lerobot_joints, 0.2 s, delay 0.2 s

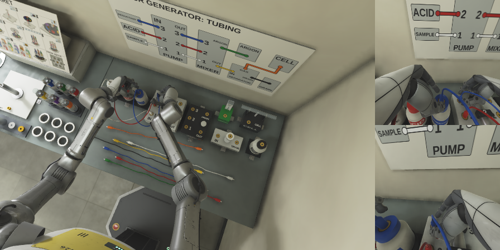R joints 42 0 -51 49 14 -32 82, 729 120 82, 1 59 -81, 99 -13 -8, 14, tips 15 29 134, 16 72 135, 7 47 80, -11 44 72. L joints 14 14 -8 95 24 -57 39, 684 219 155, 17 -56 -81, -96 -27 -2, 14, tips 15 -30 134, 16 -72 135, 7 -47 80, -11 -43 72. Torso joints 921. Base. Camera 372 -164 1231, 22 8 -97, 35 -94 0
{"right_j1.pos": 41.9, "right_j2.pos": 0.1, "right_j3.pos": -51.2, "right_j4.pos": 49.2, "right_j5.pos": 14.0, "right_j6.pos": -32.1, "right_j7.pos": 81.7, "right_grip.pos": 13, "right_thumb_x.pos": 15.1, "right_thumb_y.pos": 29.3, "right_thumb_z.pos": 134.2, "right_index_x.pos": 16.3, "right_index_y.pos": 71.8, "right_index_z.pos": 135.5, "right_middle_x.pos": 6.7, "right_middle_y.pos": 47.1, "right_middle_z.pos": 79.5, "right_ring_x.pos": -10.7, "right_ring_y.pos": 43.6, "right_ring_z.pos": 71.8, "left_j1.pos": 14.5, "left_j2.pos": 13.7, "left_j3.pos": -7.7, "left_j4.pos": 94.9, "left_j5.pos": 23.9, "left_j6.pos": -56.5, "left_j7.pos": 39.5, "left_grip.pos": 13, "left_thumb_x.pos": 15.1, "left_thumb_y.pos": -29.6, "left_thumb_z.pos": 134.4, "left_index_x.pos": 16.1, "left_index_y.pos": -72.2, "left_index_z.pos": 135.2, "left_middle_x.pos": 7.1, "left_middle_y.pos": -47.1, "left_middle_z.pos": 80.3, "left_ring_x.pos": -10.6, "left_ring_y.pos": -43.0, "left_ring_z.pos": 71.6, "t1.pos": 921.1, "forward.pos": 0.0, "left.pos": 0.0, "turn_left.pos": 0.0}

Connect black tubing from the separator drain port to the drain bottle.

{"right_j1.pos": 40.2, "right_j2.pos": 4.6, "right_j3.pos": -50.4, "right_j4.pos": 59.5, "right_j5.pos": 15.0, "right_j6.pos": -38.2, "right_j7.pos": 80.8, "right_grip.pos": 13, "right_thumb_x.pos": 14.9, "right_thumb_y.pos": 29.6, "right_thumb_z.pos": 134.2, "right_index_x.pos": 16.2, "right_index_y.pos": 71.7, "right_index_z.pos": 135.4, "right_middle_x.pos": 6.7, "right_middle_y.pos": 47.4, "right_middle_z.pos": 79.4, "right_ring_x.pos": -10.7, "right_ring_y.pos": 43.6, "right_ring_z.pos": 71.6, "left_j1.pos": 14.3, "left_j2.pos": 18.4, "left_j3.pos": -7.4, "left_j4.pos": 107.4, "left_j5.pos": 22.0, "left_j6.pos": -69.7, "left_j7.pos": 42.4, "left_grip.pos": 14, "left_thumb_x.pos": 14.8, "left_thumb_y.pos": -29.7, "left_thumb_z.pos": 133.8, "left_index_x.pos": 15.6, "left_index_y.pos": -71.8, "left_index_z.pos": 135.1, "left_middle_x.pos": 7.0, "left_middle_y.pos": -47.2, "left_middle_z.pos": 80.5, "left_ring_x.pos": -10.7, "left_ring_y.pos": -43.0, "left_ring_z.pos": 71.7, "t1.pos": 921.2, "forward.pos": 0.1, "left.pos": 0.2, "turn_left.pos": 0.0}
